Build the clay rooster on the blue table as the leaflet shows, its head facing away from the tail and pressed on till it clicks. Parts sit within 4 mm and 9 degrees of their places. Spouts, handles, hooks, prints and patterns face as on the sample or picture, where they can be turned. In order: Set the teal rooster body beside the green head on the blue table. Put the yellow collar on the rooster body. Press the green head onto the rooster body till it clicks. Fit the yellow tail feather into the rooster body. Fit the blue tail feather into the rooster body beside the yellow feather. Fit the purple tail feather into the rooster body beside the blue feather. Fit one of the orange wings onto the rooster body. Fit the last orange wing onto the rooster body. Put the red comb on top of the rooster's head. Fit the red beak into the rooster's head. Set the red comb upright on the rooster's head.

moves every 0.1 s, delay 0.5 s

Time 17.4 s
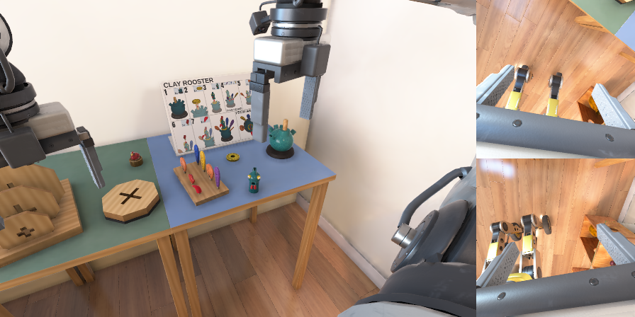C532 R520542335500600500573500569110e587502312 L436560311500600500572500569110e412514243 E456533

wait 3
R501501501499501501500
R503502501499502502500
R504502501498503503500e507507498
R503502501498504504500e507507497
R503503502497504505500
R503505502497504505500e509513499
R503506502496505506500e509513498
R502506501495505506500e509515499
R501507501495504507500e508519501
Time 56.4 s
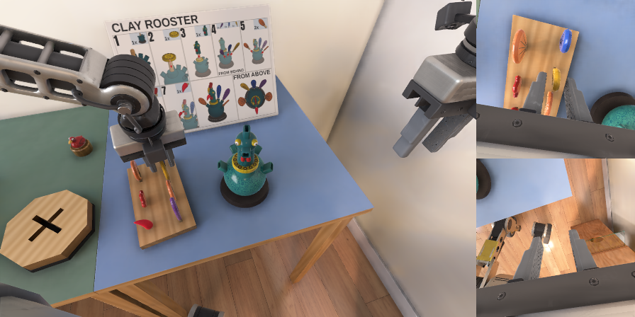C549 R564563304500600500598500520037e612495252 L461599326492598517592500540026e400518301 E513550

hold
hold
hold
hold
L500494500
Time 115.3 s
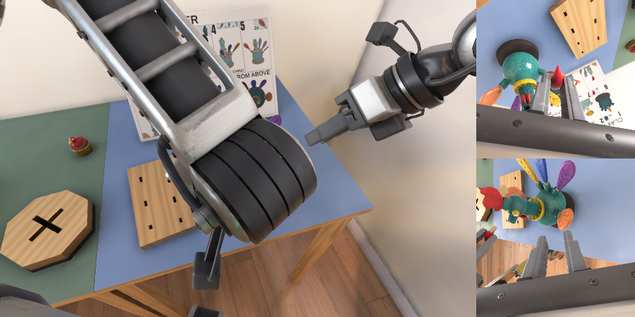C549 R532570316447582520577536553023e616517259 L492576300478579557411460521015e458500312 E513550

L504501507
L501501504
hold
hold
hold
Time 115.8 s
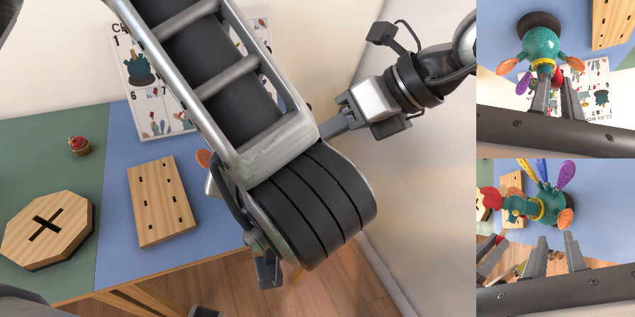C549 R532570316447582520577537553023e616517259 L503574303484574566404473506015e466496308 E513550

hold
L499500502501500500509
L499500505
L500500507
L500501507
L500502507
L500502507
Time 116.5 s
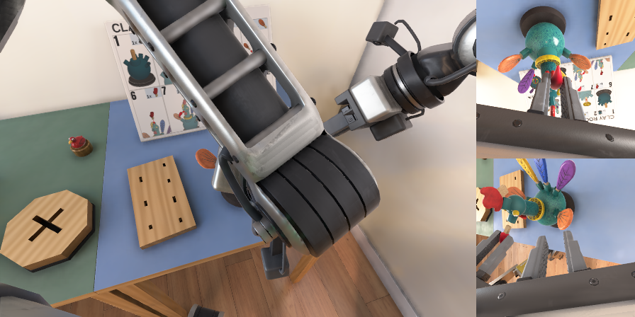C549 R532570316447582520577537553023e617517259 L504574305484573566404474506015e466496308 E513550

L500502506
L500501505
hold
hold
hold
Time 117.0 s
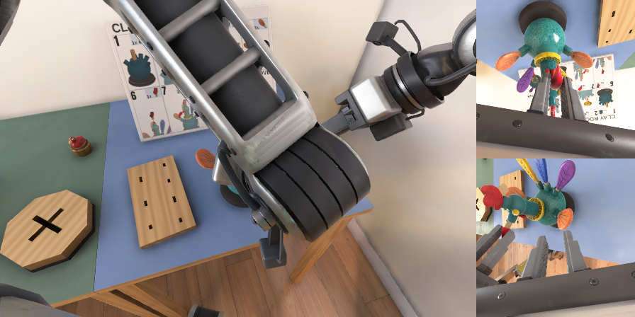C549 R532570316447582520577537553023e617517259 L504575308484573567404474506016e464497309 E513550

L500500500500500500511
hold
hold
hold
L500499499
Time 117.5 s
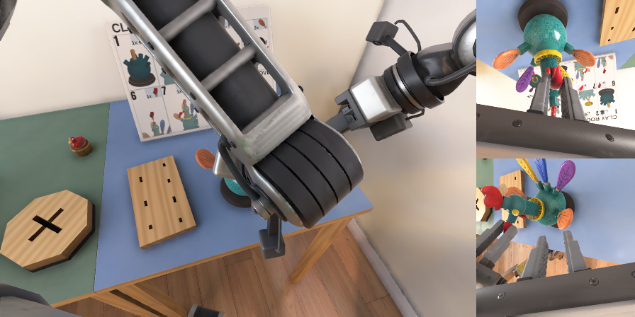C549 R532570316447582520577537553023e617517259 L504575310484573567404474506015e463497310 E513550

L501496496
L502492492
L503486487
L504482484
L504484485
L503489489
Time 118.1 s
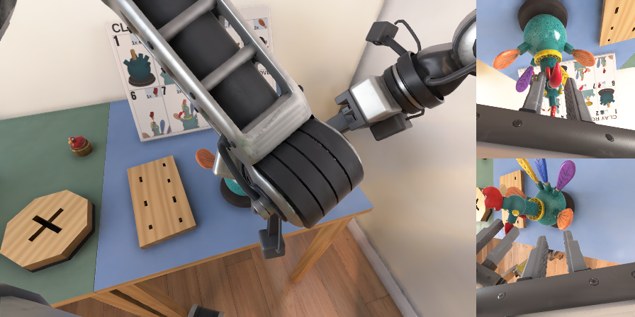C549 R532570316447582520577536553023e617517259 L504575309484573567404474506026e463497309 E513550

L501493494
L500496497
hold
hold
hold
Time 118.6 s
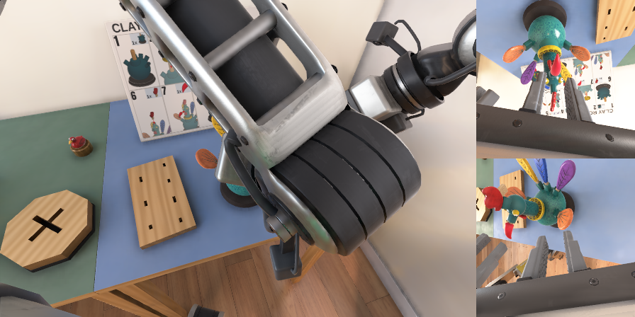C549 R532570316447582520577537553023e616517259 L506568303484573567404474506026e465493307 E513550

L500496504500499499500
L500490510499499497500
L500482520498499492500
L500478527497499489500
L499483528496499490500
L499491524497499492500
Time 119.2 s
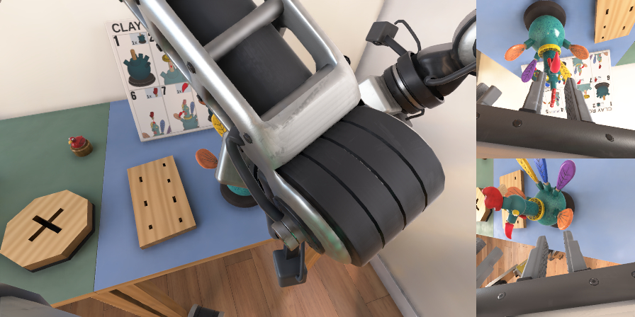C549 R532570316447582520577537553023e616517259 L506566302484573567404474506026e465492306 E513550

L500499515
L500502507
L501502502500500500500
hold
hold
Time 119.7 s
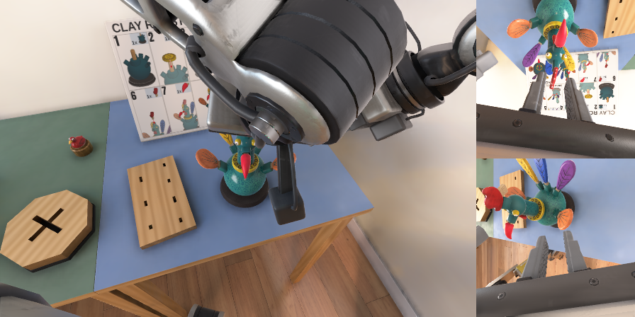C549 R532570316447582520577536553023e617517259 L506558313494578562401489504026e446492309 E513550

hold
hold
L500501501500499501500
L499503503500498503500
L499506505501497505500e511498499
